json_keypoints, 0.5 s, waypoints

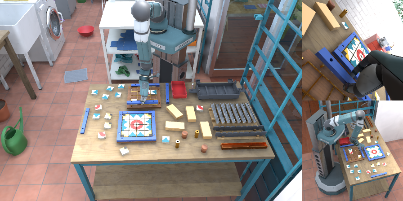R 377 179 62, 13 -14 -98, 73 68 0, 7, tips 15 31 124, 15 62 126, 7 45 63. Base. Camera 1082 927 1067, -52 -50 -70, -69 72 0
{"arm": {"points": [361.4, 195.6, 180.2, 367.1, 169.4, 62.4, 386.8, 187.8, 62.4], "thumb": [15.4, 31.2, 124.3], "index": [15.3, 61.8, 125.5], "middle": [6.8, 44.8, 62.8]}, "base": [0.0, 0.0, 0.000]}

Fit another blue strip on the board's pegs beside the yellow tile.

{"arm": {"points": [361.9, 193.9, 166.6, 370.0, 169.7, 48.9, 384.7, 183.4, 48.8], "thumb": [16.1, 38.8, 122.5], "index": [16.3, 54.3, 123.5], "middle": [6.8, 44.8, 62.7]}, "base": [0.5, 0.0, -0.001]}
